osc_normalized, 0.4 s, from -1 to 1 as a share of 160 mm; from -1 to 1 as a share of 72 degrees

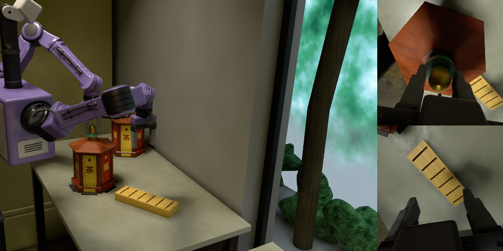R 459 -259 265, 0 1 -100, 99 -17 0, 70. L 366 -8 268, 0 0 -100, 83 -56 0, 43. Base. Camera -452 -1529 885, 64 70 -32, 75 -66 5

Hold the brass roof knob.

[0.000, 0.000, 0.000, 0.000, 0.000, 0.000, -0.48, 0.001, -0.001, -0.001, 0.001, 0.000, -0.001, 0.46, 0.000, 0.000, 0.000]
